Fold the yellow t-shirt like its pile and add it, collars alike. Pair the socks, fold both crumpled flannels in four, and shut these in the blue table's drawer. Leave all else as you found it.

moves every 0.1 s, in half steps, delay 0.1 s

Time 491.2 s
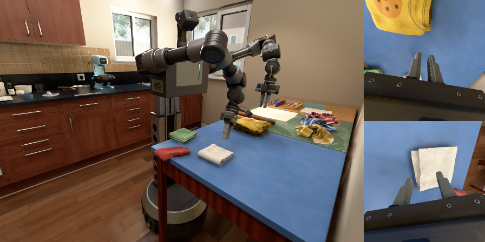C519 R554591440479592468457461418050e531487437 L615561485487599490562500422015e637472550

R493502496516470500500e477484472
R491502495516470500500e475484471
R492502498516470500500
R492502498518470501500
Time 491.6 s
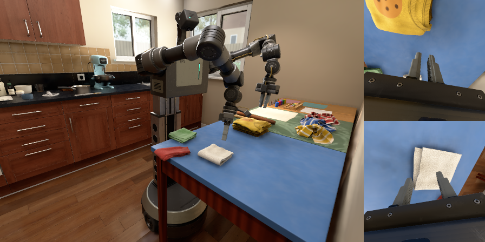C519 R553591440484595474475471408050e527484431 L615561485487599490562500422015e637472550

R493502496518470501500
R491504495516470500500
R491504495516470500500
R491504495516470500500
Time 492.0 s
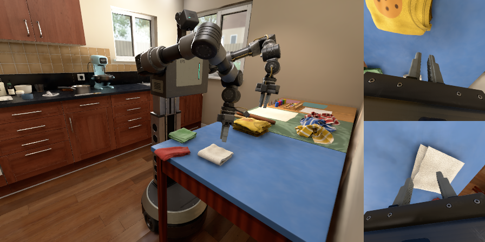C519 R551592439488598482495481402050e522483425 L615561485487599490562500422015e637472550

R491502495516470500500
R491504495514470499500
R491504495513470498500
R491506495508468498500
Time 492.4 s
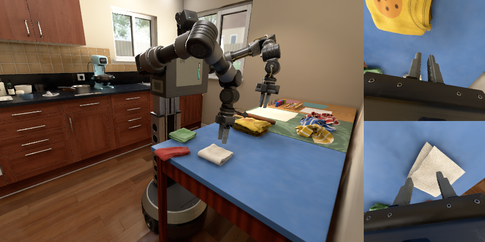C519 R550593438491599490516491402050e517483420 L615561485487599490562500422015e637472550

R492508493508466498500
R491512492507466497500e478516475
R491514492507468497500e474522470
R491514492507468497500
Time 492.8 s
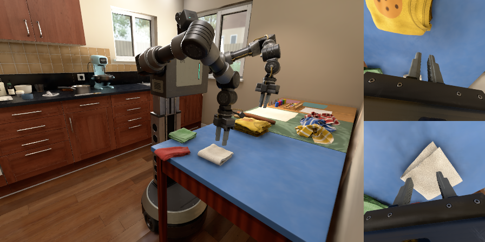C519 R548595437495600493538495408050e513485416 L615561485487599490562500422015e637472550

R491516492507466497500
R492516493507466497500e477518477
R491518495507468497500e474530473
R492516493507472497500
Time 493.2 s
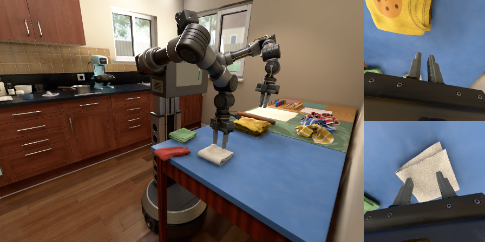C519 R547598435498600497558498418050e508489411 L615561485487599490562500422015e637472550

R492514493507474497500
R494512494504480498500
R497508498503486499500
hold
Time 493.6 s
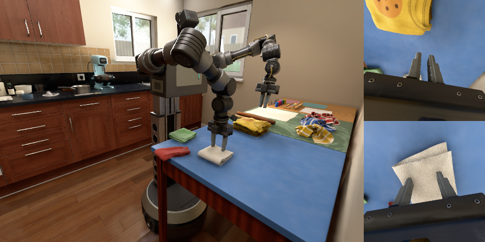C519 R545600434500600500569500427050e506491409 L615561485487599490562500422015e637472550

hold
hold
R498502499
R500506500
R500510500
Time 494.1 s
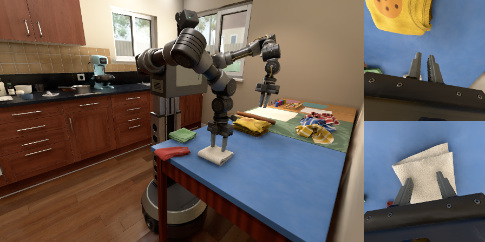C519 R545601434500600500570500428050e506492409 L615561485487599490562500422015e637472550

R500512500
R500512500
R500512500
R500512500501498498500e496520495
